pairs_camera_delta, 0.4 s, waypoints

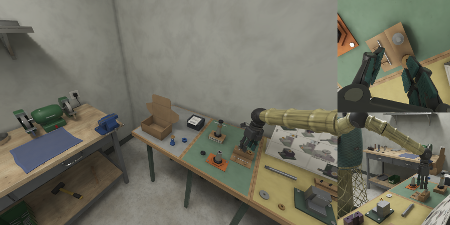R 493 216 839, 0 86 51, 98 -9 16, 48. Camera 724, 0 -85 -52

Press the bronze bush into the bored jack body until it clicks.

position x=+37 y=+9 z=+14 rotation rx=+0.4 ry=-12.5 rz=-7.9 grip=-1
